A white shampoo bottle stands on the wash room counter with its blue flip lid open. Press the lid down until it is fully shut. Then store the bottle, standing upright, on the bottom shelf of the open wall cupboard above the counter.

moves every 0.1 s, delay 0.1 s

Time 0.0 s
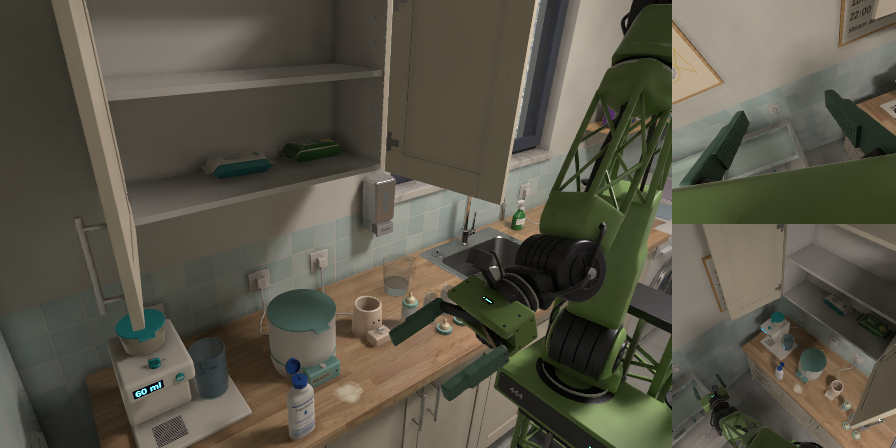C525 R524605359415532458457505590104e635502443

hold
B500500497
B499500489
B499500478
B498500466
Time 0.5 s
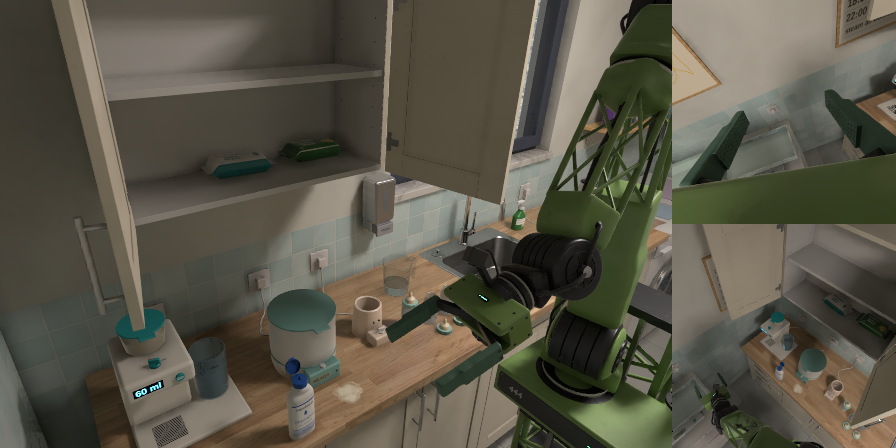C525 R522605362414532460459505591104e635502443

B497500456
B496500447
B496500439
B496499432
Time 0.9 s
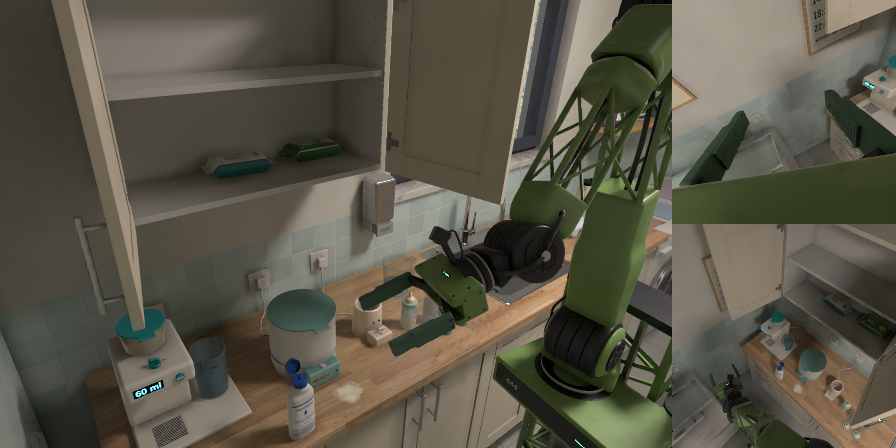C525 R511605382410532472472506596104e634502447

B496499426
B495499422
B495498420
B495498420
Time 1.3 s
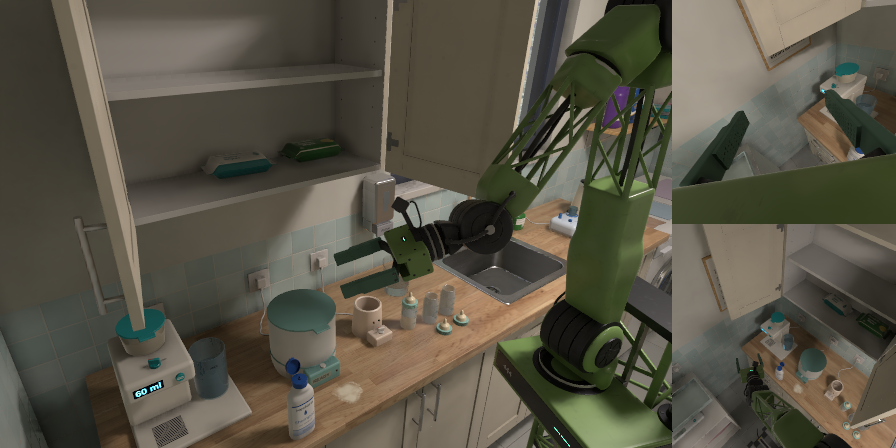C525 R499605417406532492494506600104e633502453

B495498422
B496498424
B496498428
B497498434
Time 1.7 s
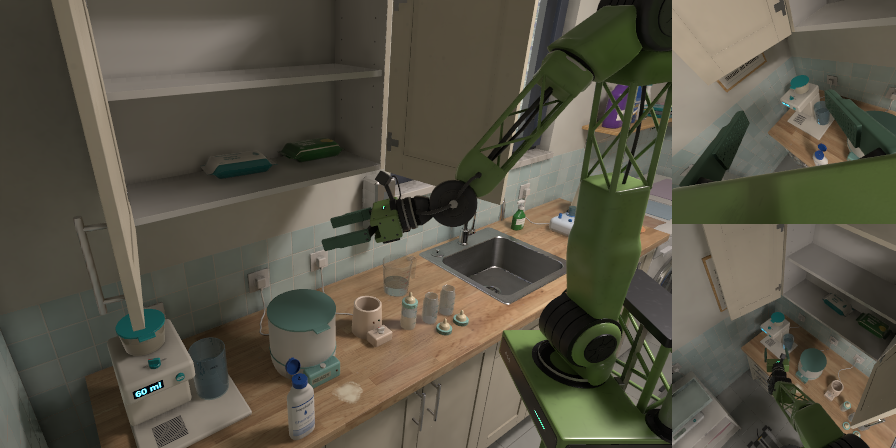C525 R494605457406532514517506598104e634502461

B497497442
B498498451
B498499460
B499499470
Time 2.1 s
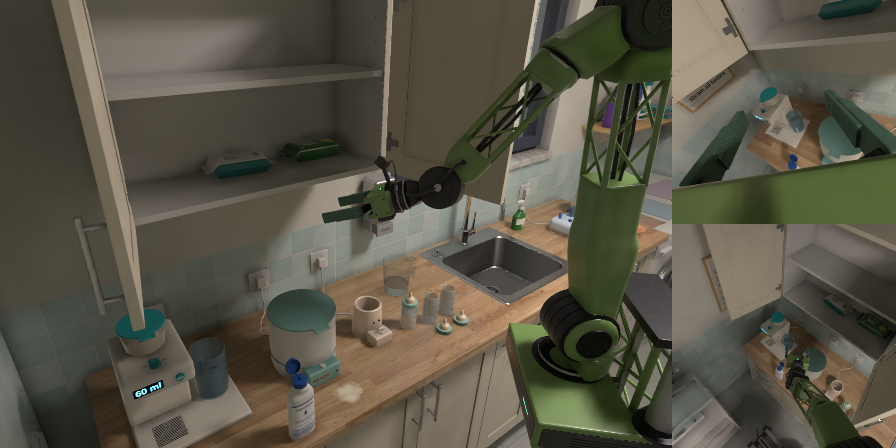C525 R497605485410532530533506594104e635502466

B500499481
hold
hold
hold
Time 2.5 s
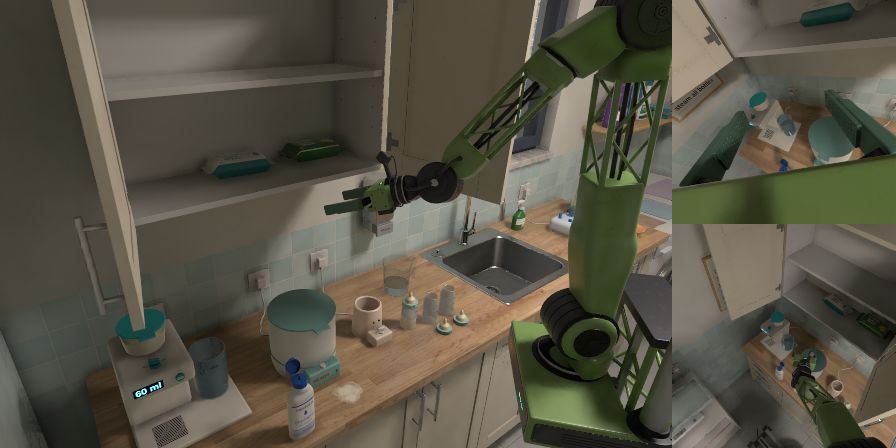C525 R498605493412532534538506593104e635502468

hold
hold
hold
R498508503497502498500
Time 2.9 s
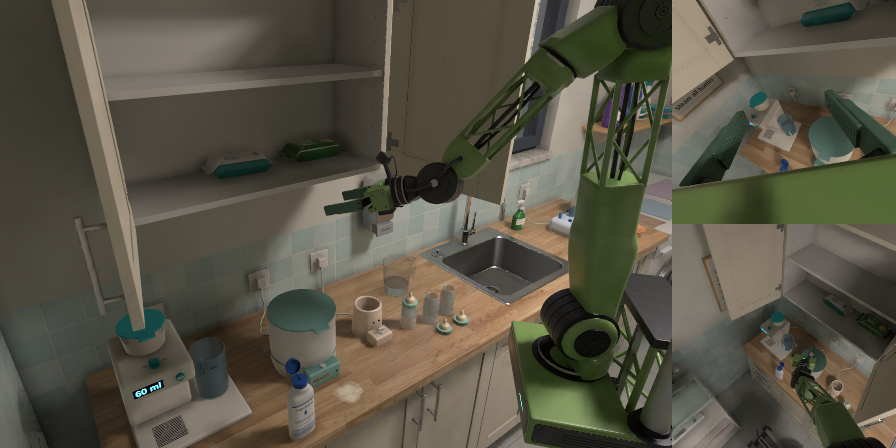C525 R498605493412532534538505593104e635502468

R496518506493504496500
R493529507489505494500
R492537509485507492500
R492546510481510490500
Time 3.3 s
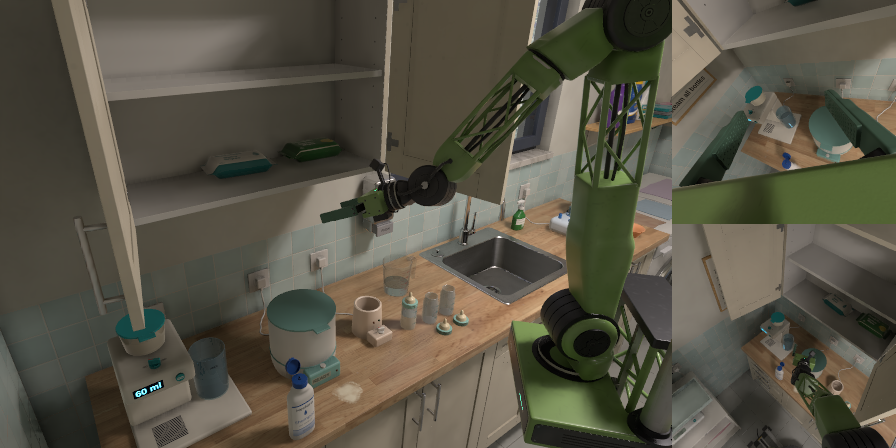C525 R496614495416542535544514589104e630502468

R492552510478512489500
R493556508477514489500
R495556506476515489479
R495555503475515489500
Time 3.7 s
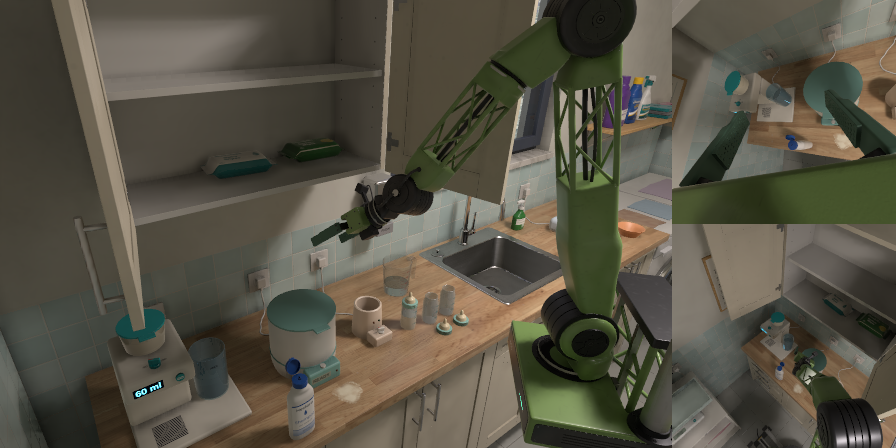C525 R493636499430565532563533571104e612505471

R496553501474516489461
R496552498474517490500
R495549496474517491465
R495546494475517491500
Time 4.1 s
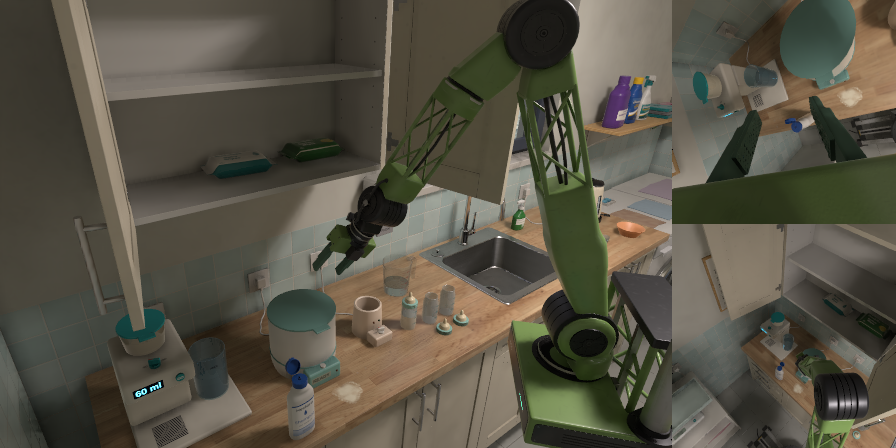C525 R491659499447583518582544538059e593511476

R495543493475518491468
R493541491475519492500
R491538491475519493466
R489535490475519493500
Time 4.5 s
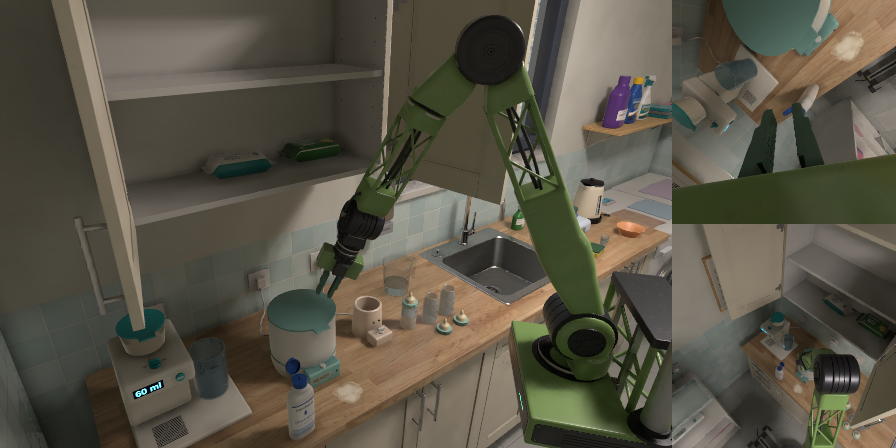C525 R488677496460592497592540497017e574519483

R488532490475519493500
R485529491475519494500
R483527493476519495500
R483523495478518495500
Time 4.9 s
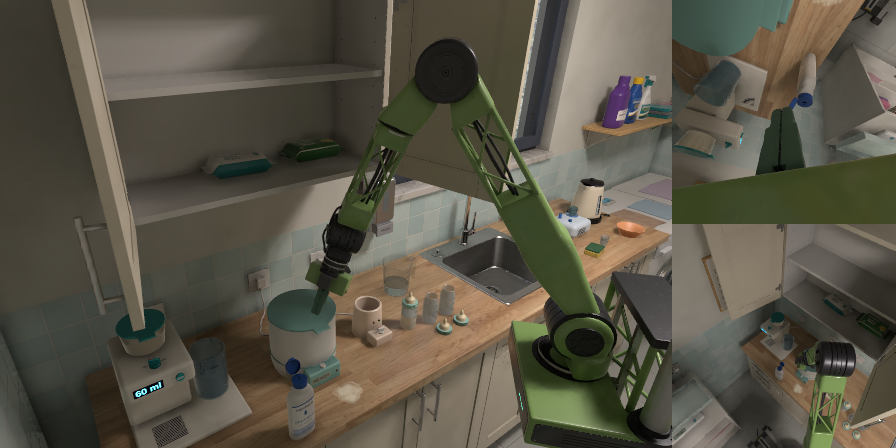C525 R482691492465590474588523459000e557529492

R484519496480516496500
R487514498484512497500
R490509500489509499500
R493505500493506499500
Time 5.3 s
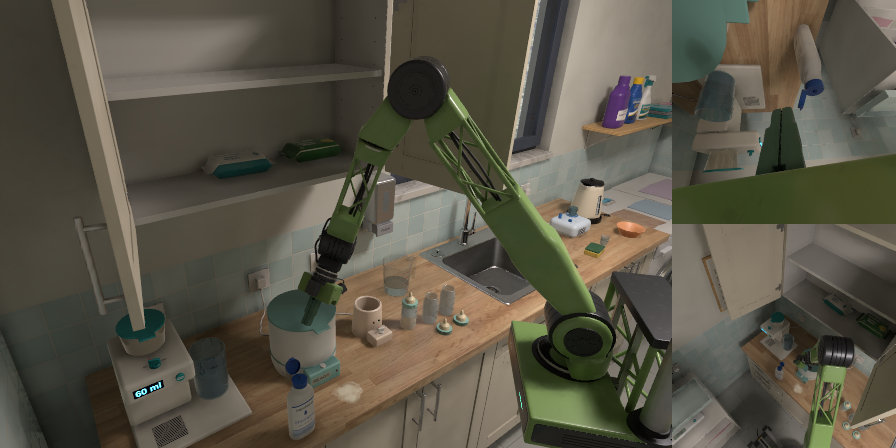C525 R476698491462583459578504437000e545539501

R496504500496503499500
R498502500498501500500
hold
hold
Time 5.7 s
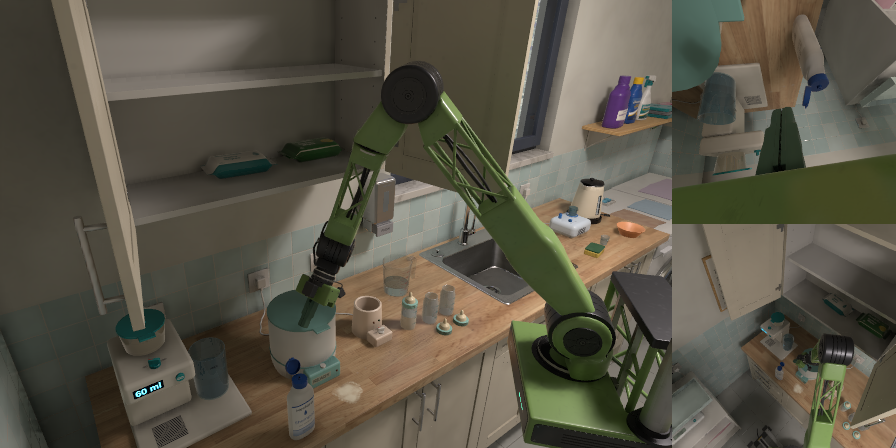C525 R474700490461581456575500433000e542542503

hold
R494507493
R487515485
R480524477500501500500
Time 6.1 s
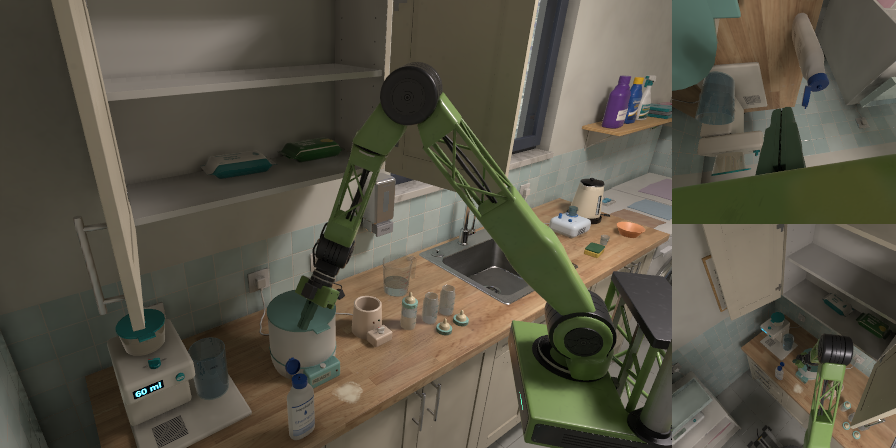C525 R473701489461581456575500433000e541543503

R477527474
R478524476
R483519480
R492511483
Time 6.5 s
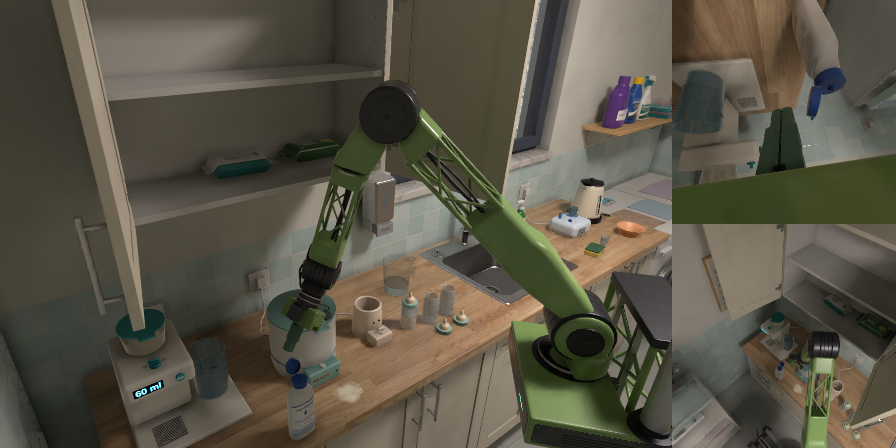C525 R463712478461581456574500433000e529551497

R498503485
R503498488
R506495490
R507493492
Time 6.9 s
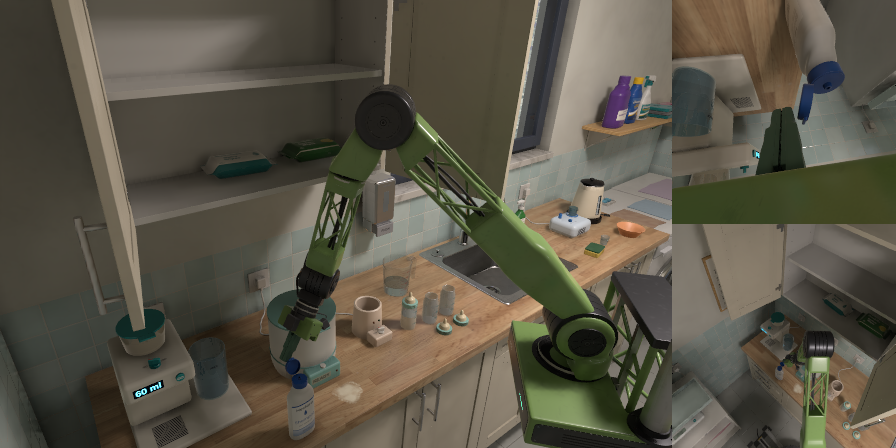C525 R463713472460581457574500433000e526553493

R507492492
R507493491
R508495489
R509498488
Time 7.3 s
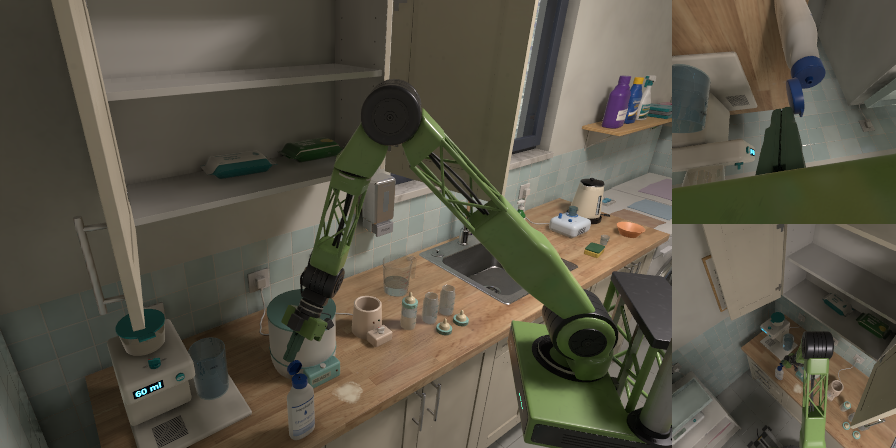C525 R466710469460581457574500433000e529550490

R510501488
R509504489
R508507490
R507510491
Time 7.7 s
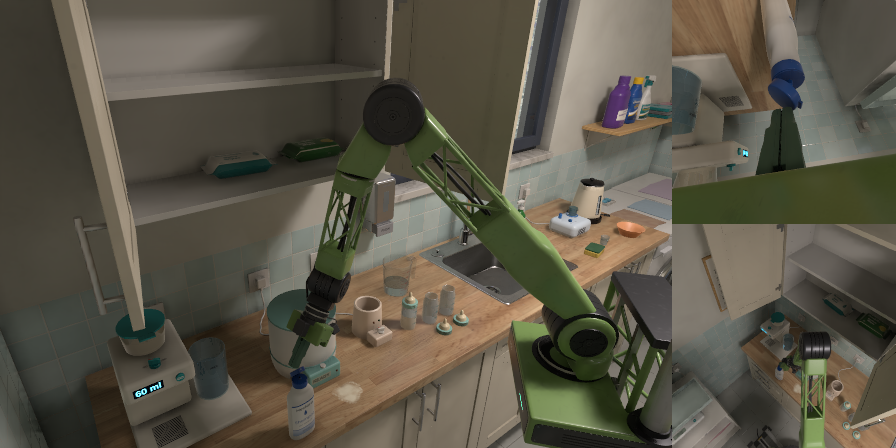C525 R470711464460581457574500433000e529549486

R505512493
R503512496
R502510498
R501506499
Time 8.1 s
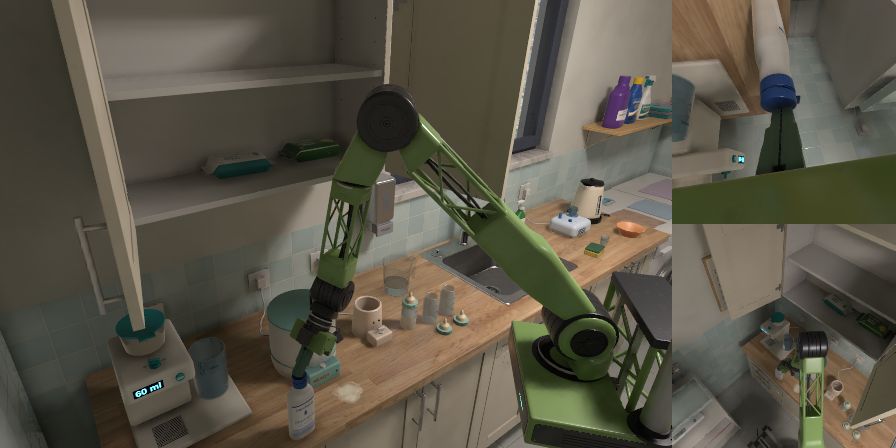C525 R472716461460581457574500433000e526552485

hold
hold
hold
R503493504499501500500
R508483508498501501540
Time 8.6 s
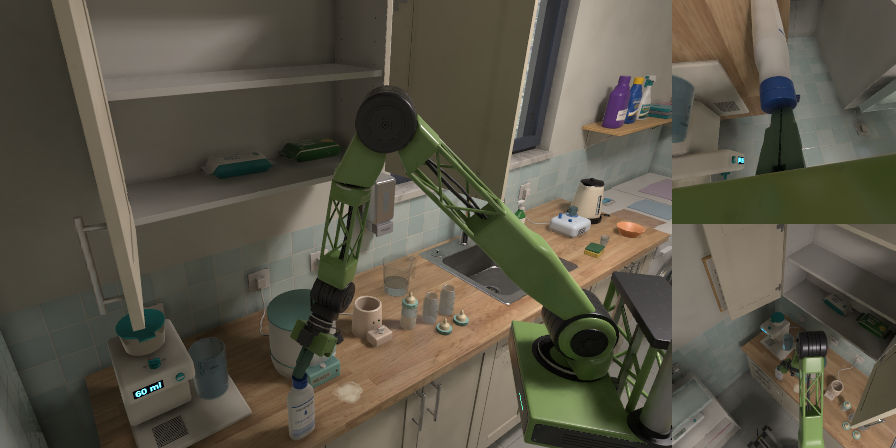C525 R472716461460581456574500433000e525553485

R514477513495503505540
R518480515492505508540
R517490516490507510540
R517500515489507511540
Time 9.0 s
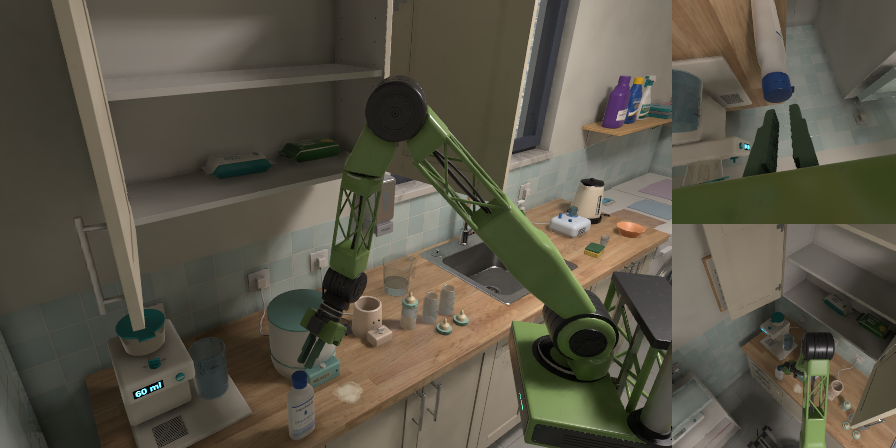C525 R477708466453575453571500429023e532548491

R514510513489506512540
R511516512490506512535
R507518508492504509500
R505516504494502506500
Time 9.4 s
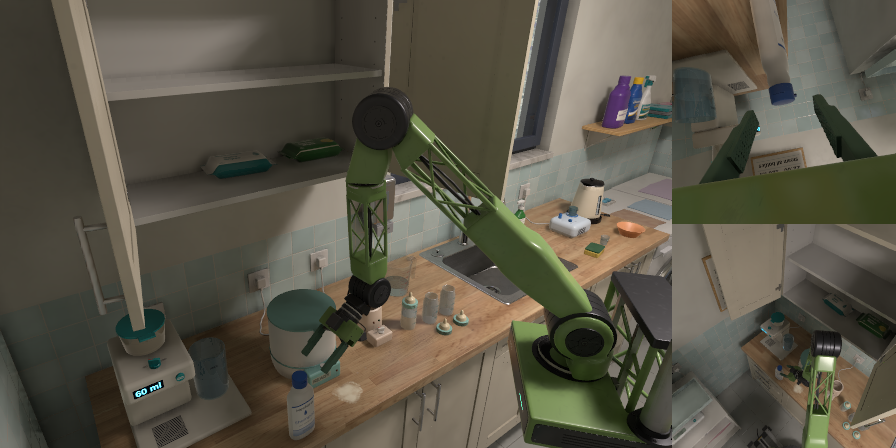C525 R483711472437558449563501423080e524558504

R503511502496502504500
R502507501498501503500
hold
R500501500
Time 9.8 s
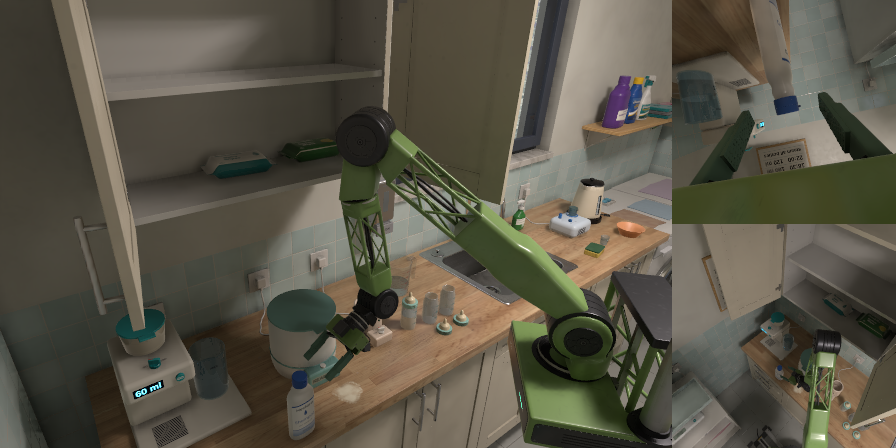C525 R485716473432551447561500421086e517569510

R500500500499500500500
hold
hold
R495510496498500503500
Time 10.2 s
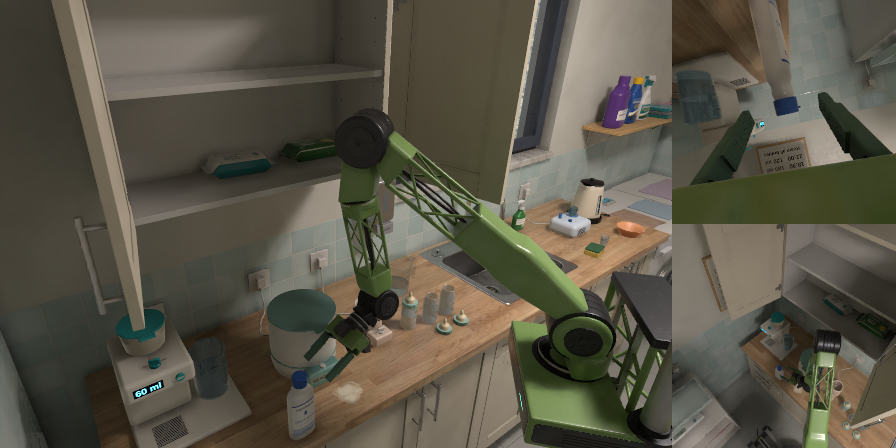C525 R485716473431550447561500421086e517570511

R490521492496500506500
R484531489494500507500
R484532487493500509500
R481531484493500509500
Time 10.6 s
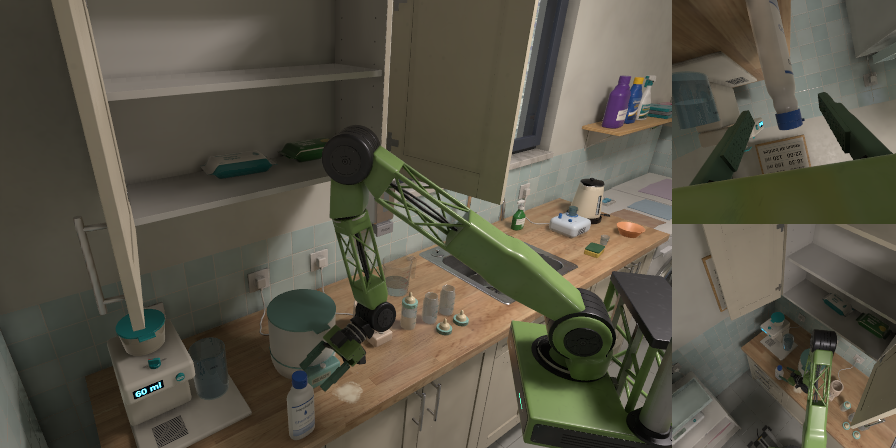C525 R481724470428542444561500421086e507583511

R477529482493500508500
R478521482495500507500
R483514486497500504500
R489507492498500502500
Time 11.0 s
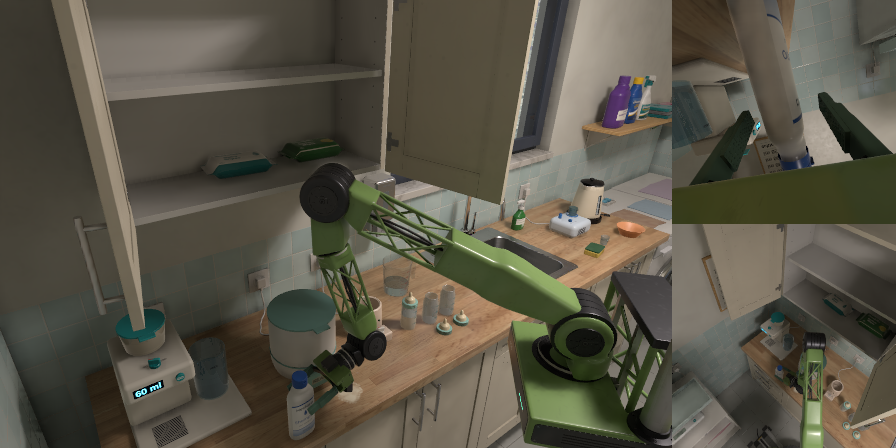C525 R472735463424528441562500421086e494605507

R495502496
hold
hold
R501500500500500500460
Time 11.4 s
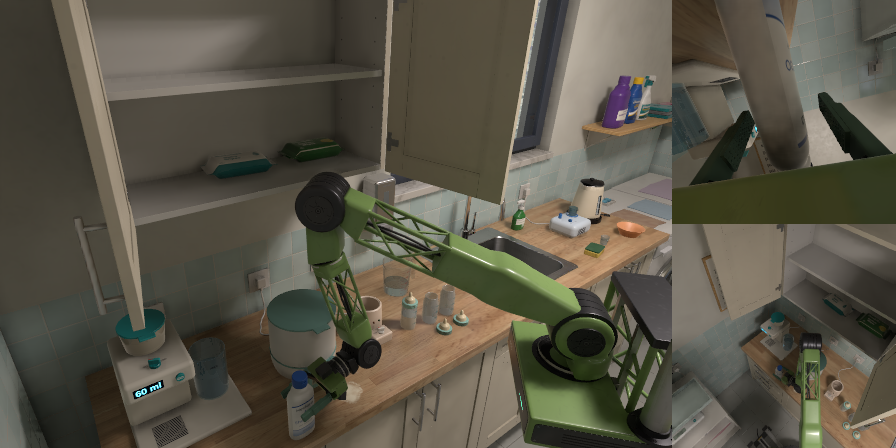C525 R469737461424526440562500421086e492608505

R500500500500500500460
R500500500500500500460
R500500500500500500460
R500500500500500500460
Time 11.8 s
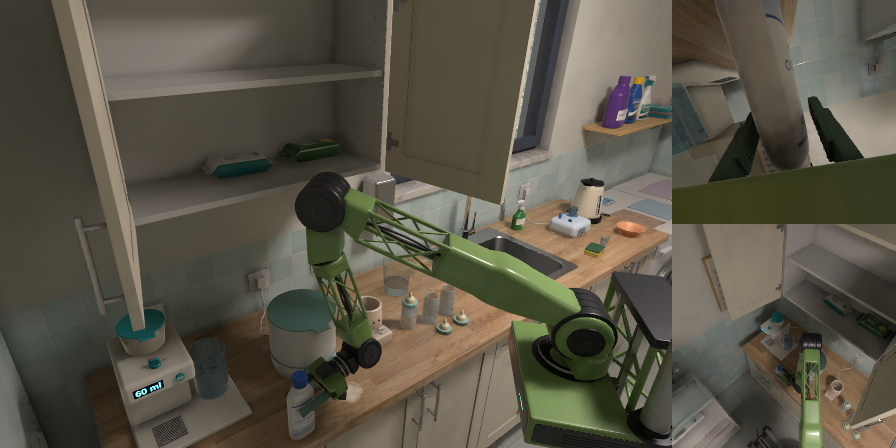C525 R469737461424526440562500421054e492608505

R500500500500500500460
R500500500500500500490
R500500500500500500490
R500500500500500500490
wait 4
R500488500
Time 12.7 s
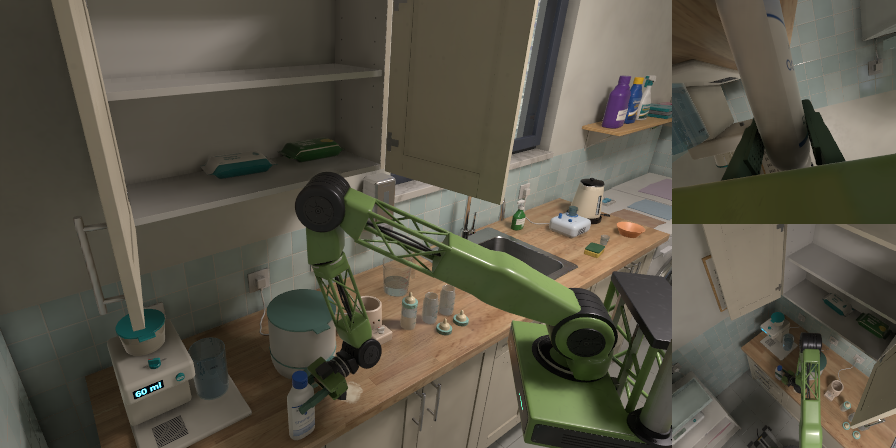C525 R469737461424526440562500421043e492608505

R500474501500501500500
R499458503500503500500
R496449505500504500500
R492445508500507500500
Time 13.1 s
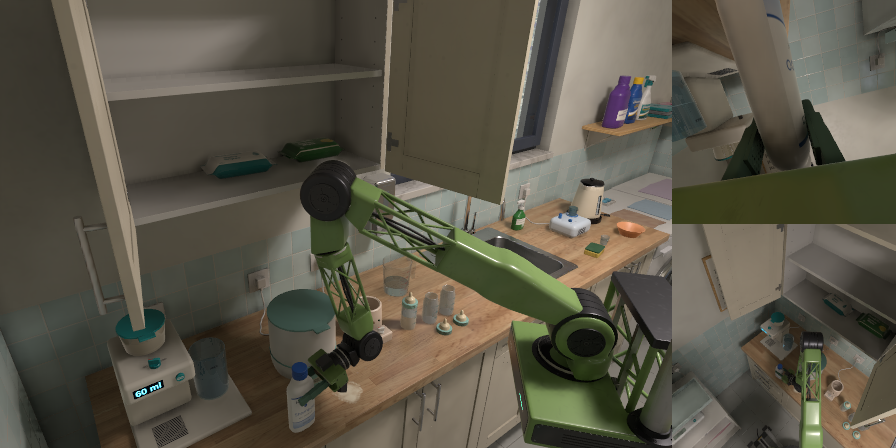C525 R469727461423526442560500420043e496597503

R490444511500510501500
R487445513500512501500
R486446515500514500500
R485446516500515500500
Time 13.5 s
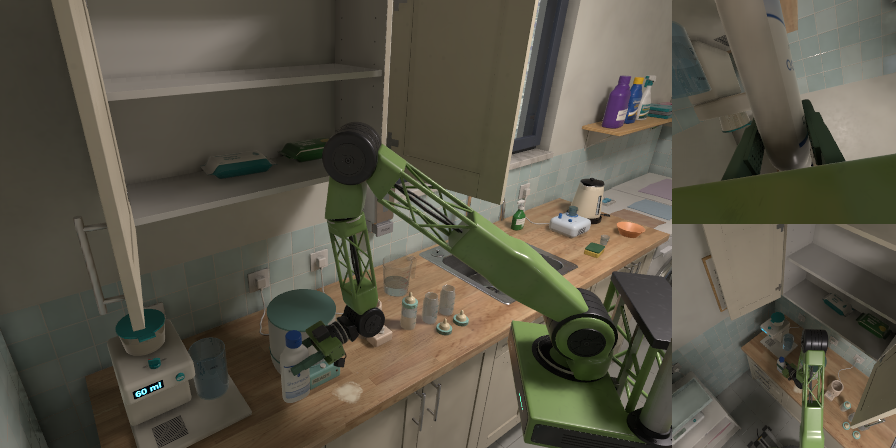C525 R465704466416526453549500413043e511572497

R485446517500515500500
R486446518500515500500
R486445517500515501500
R486445516500515501500
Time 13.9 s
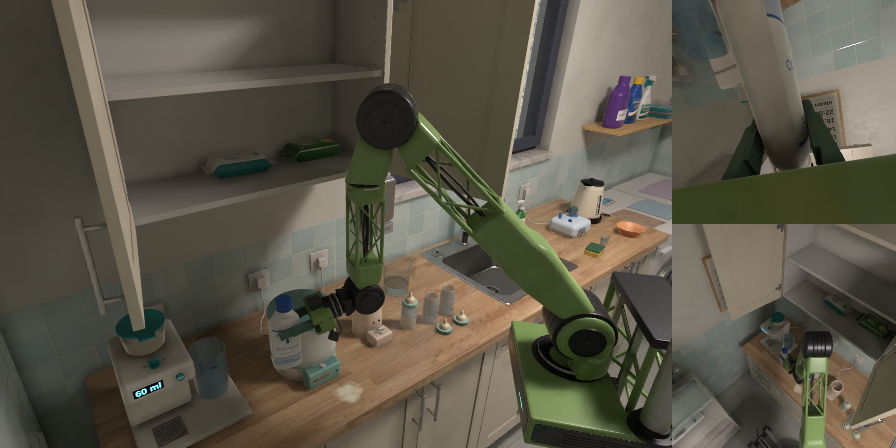C525 R459681473408526472529500404043e529550489

R486446517500515500500
R487446518500515500500
R487445517500515500500
R487446517500515500500
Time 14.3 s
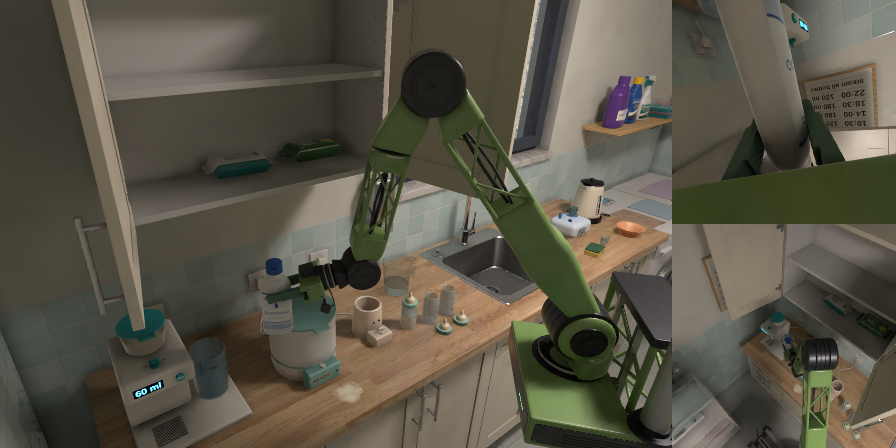C525 R453658481404526492508500400043e550532481

R487446517500515500500
R487446517500515500500
R487445517500515500500
R488445517500515500500
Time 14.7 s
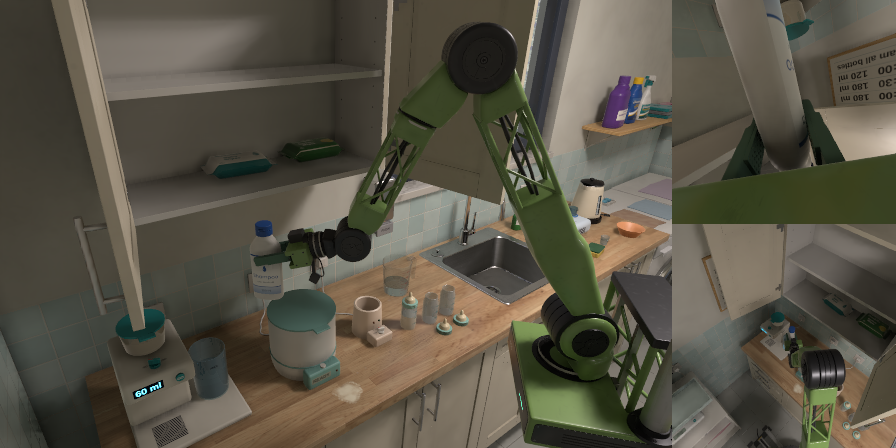C525 R447635488404526513487500401043e569521475

R488446517500515500500
R488447516500514500500
R489449515500513500500
R492459512501511500500
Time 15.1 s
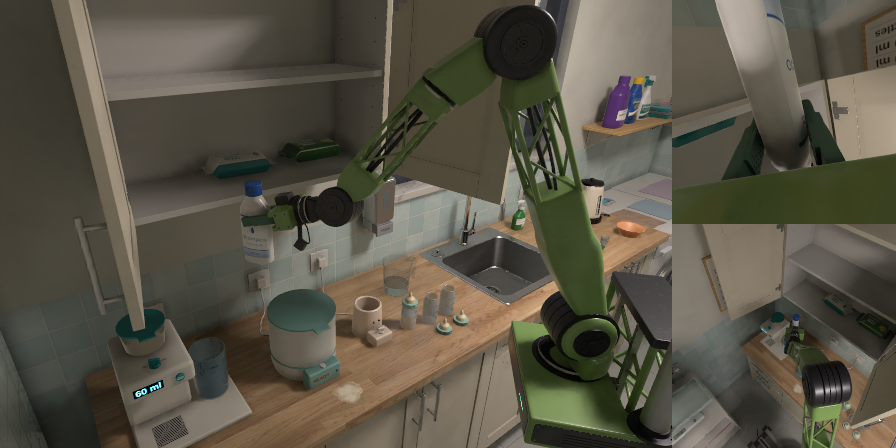C525 R443612496409526533466499406043e582514471

R494471509501508501500
R495483506500505501500
R497490503500503500500
hold
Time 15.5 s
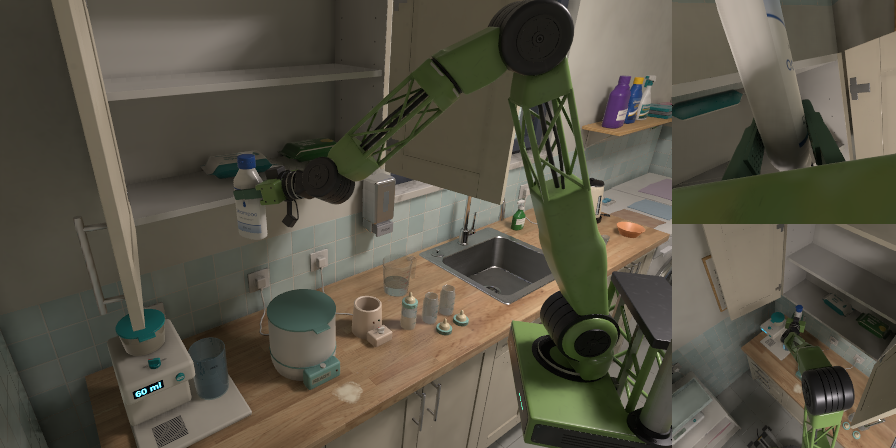C525 R440599500414526544455499411043e587513469

R499498500
hold
R500499500
hold
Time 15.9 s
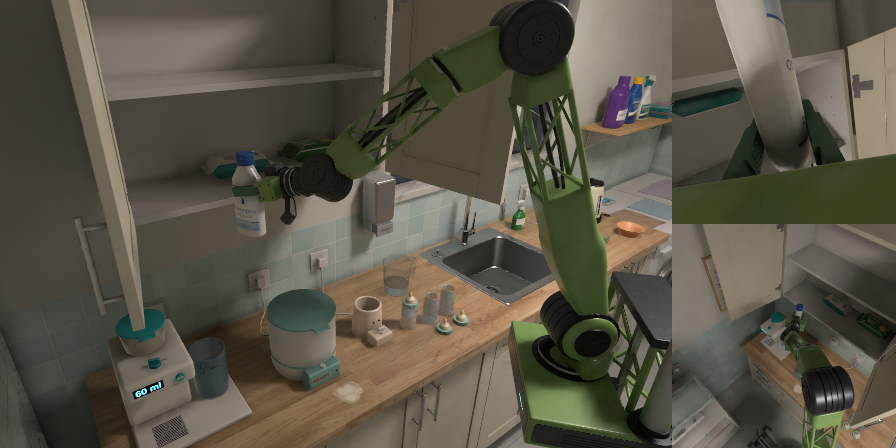C525 R439598500414526545454500411043e587513469

hold
R497488502
R493475503
R487462507
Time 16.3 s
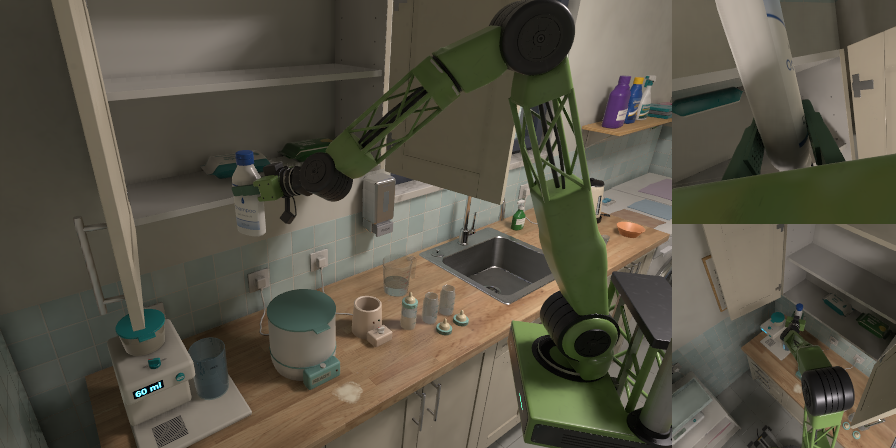C525 R439597500414526545454500411043e587512469

R479458512
R466468519
R456483523
R450494526
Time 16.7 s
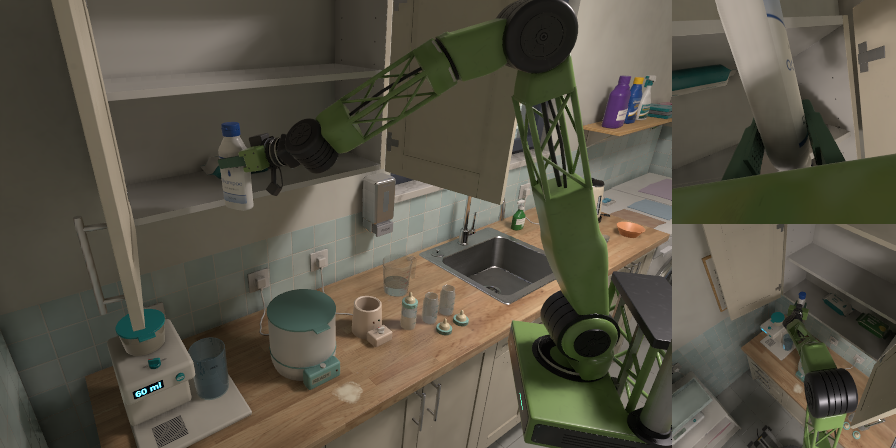C525 R430581505415527545454500411043e587512471

R451499527
R452500527
R451501527
R450502526
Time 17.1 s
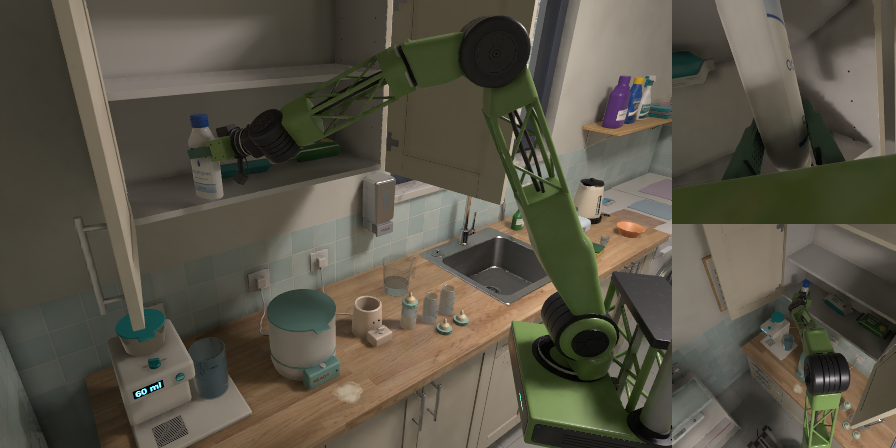C525 R409580517415527545454500411043e570520476

R453502525
R465508519
R478514512
R491513505
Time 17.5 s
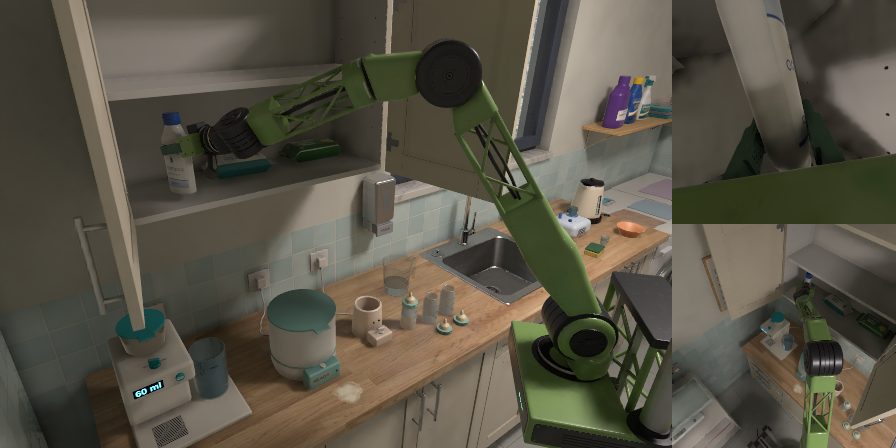C525 R390582528415527545454500411043e553530482

R498510501
R501505500
hold
hold
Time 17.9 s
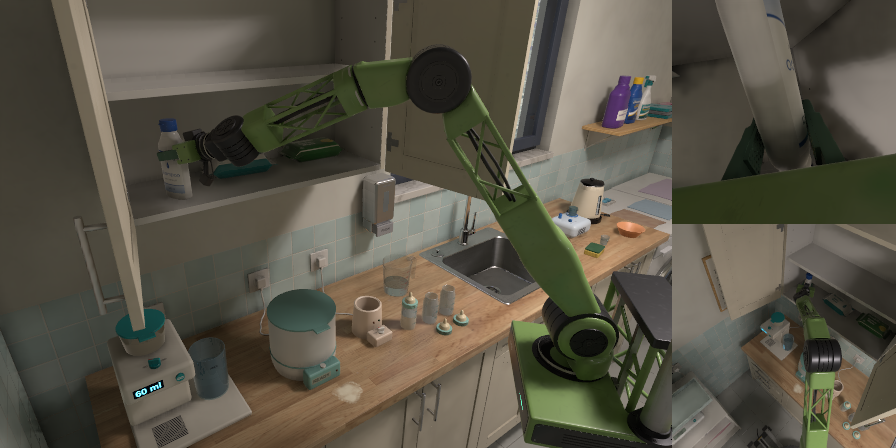C525 R388585529414526545454500411043e550532483

hold
R499505500500500500523
hold
hold
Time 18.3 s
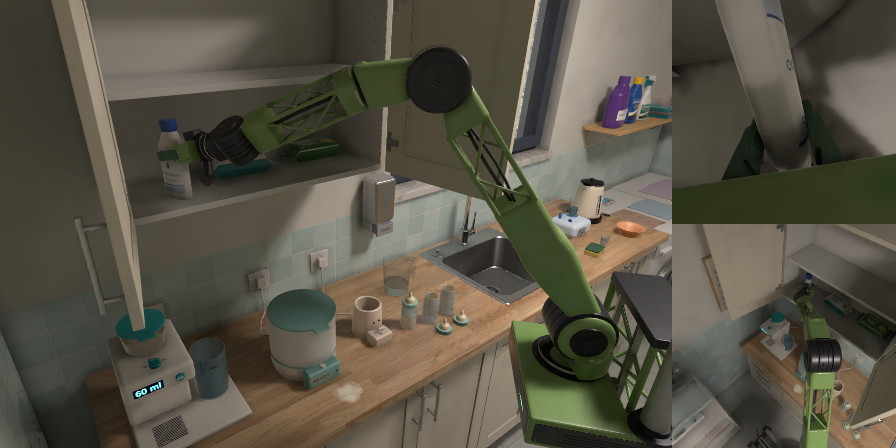C525 R388586529414526545454500411045e550532483

hold
hold
hold
R505500498500500500538
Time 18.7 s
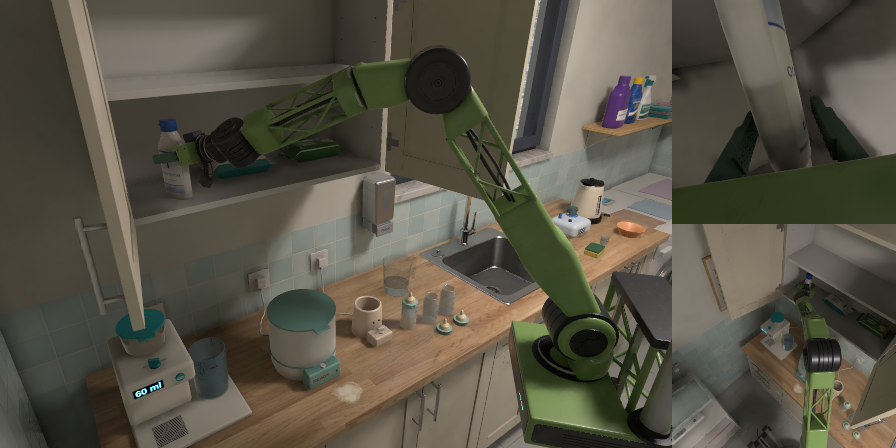C525 R387586529414526545454500411066e550533483

R513499493
R524497487
R534497482
R541497480
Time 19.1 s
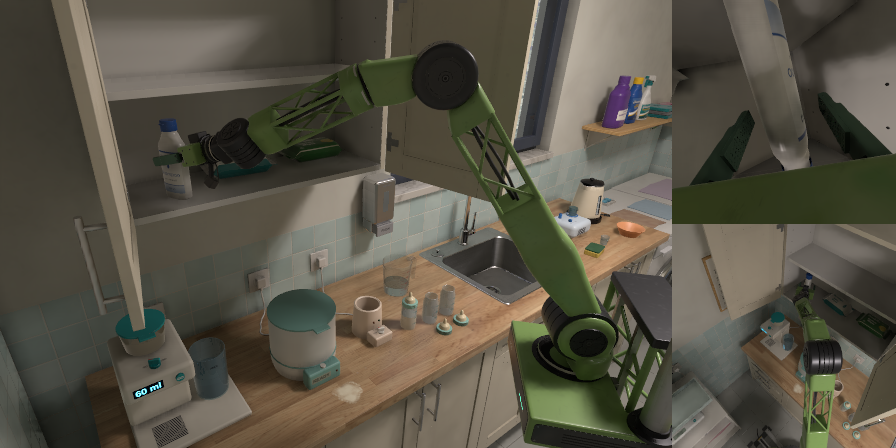C525 R393586526414525545454500411093e554529482

R543497479
R543498478
R543498478
R542497479
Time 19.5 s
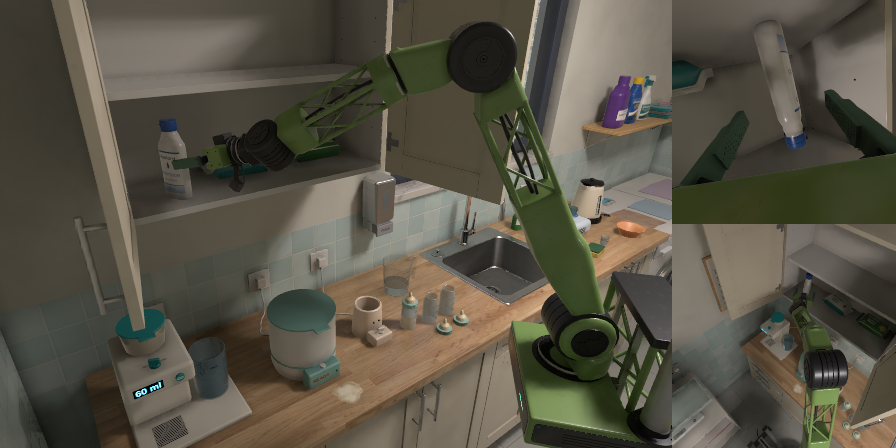C525 R410585517414525544454499411104e569520476

R538498481
R529499485
R520499489
R511500495
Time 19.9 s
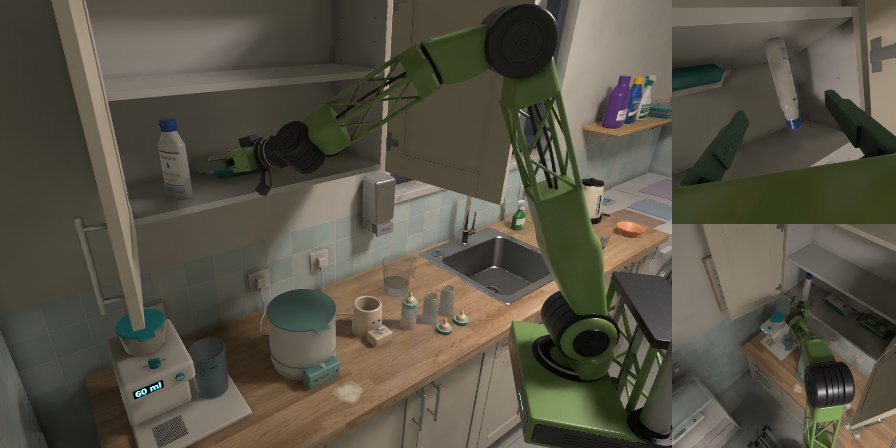C525 R426584508414525544454500411104e583514472

R504500499
R500501500
hold
hold
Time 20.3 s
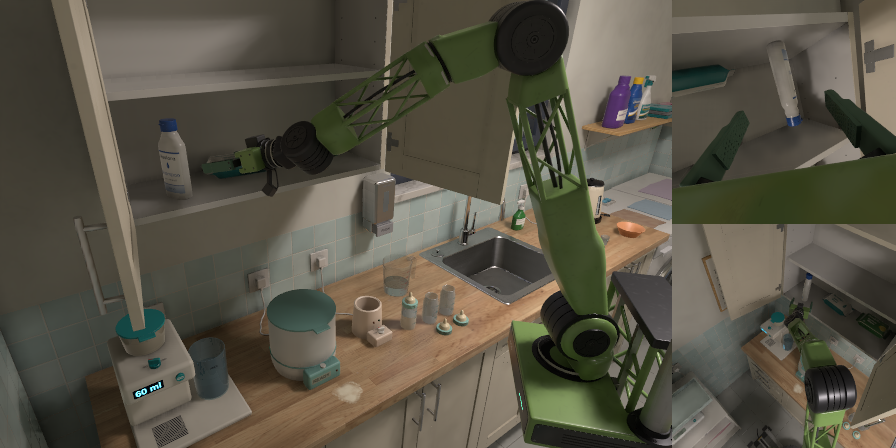C525 R429584507414526545454500411104e586513472

hold
hold
hold
hold
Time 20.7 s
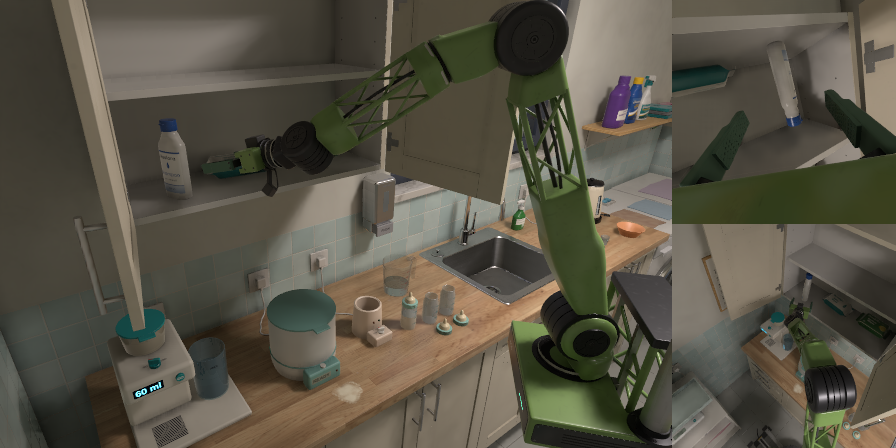C525 R429584507414526545454500411104e586513472

hold
hold
hold
hold
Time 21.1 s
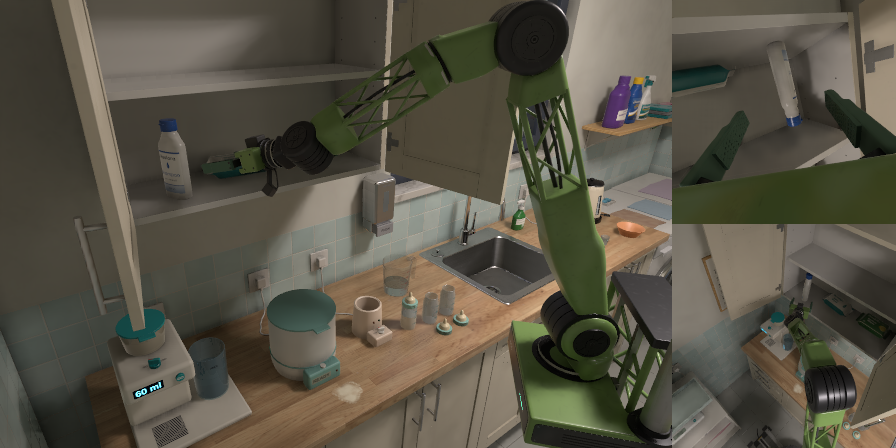C525 R429584507414526545454500411104e586513472

done
